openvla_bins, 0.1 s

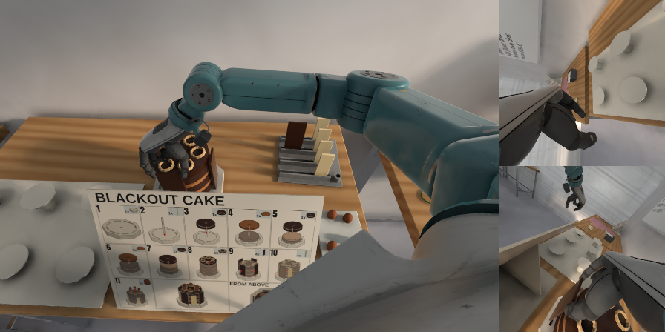R -182 16 548, -1 74 67, -100 0 0, 33, tips 15 13 124, 16 78 126, 6 45 62. L -576 190 400, -34 82 46, 72 55 -44, 21, tips 15 -22 124, 16 -72 126, 6 -43 74. Base. Head -31 52. Camera 1485, 0 -61 -79

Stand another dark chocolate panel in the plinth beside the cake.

128 132 133 128 128 128 48 128 128 128 128 128 128 128 128 128 128 128 128 128 128 128 56 128 128 128 128 128 128 128 128 128 128 128 128 128 128
